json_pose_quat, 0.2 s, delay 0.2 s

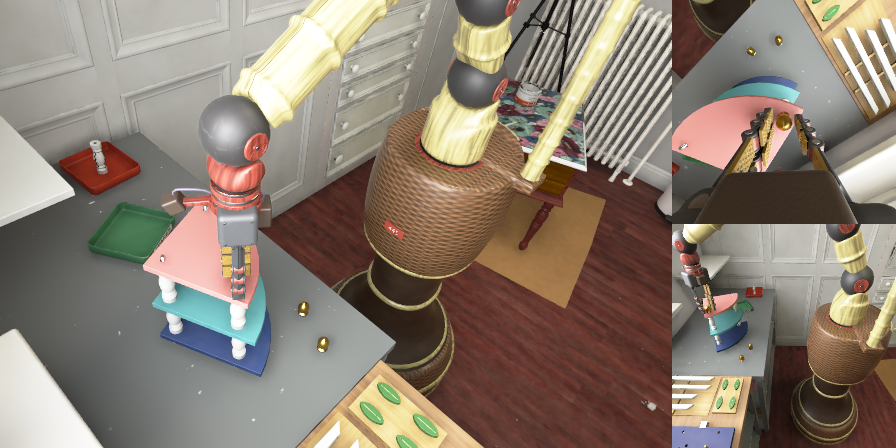R 709 4 1032, 0 0 -100, 58 82 0, 34. Base. Camera 997 371 1628, -59 -41 -70, -67 73 14
{"arm": {"position": [0.709, 0.004, 1.032], "rotation": [0.001, -0.302, -0.953, 0.000], "gripper": 0.034}, "base": [0.000, 0.000, 0.000]}

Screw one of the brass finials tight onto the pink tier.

{"arm": {"rotation": [0.001, -0.301, -0.954, 0.001], "gripper": 0.023}}
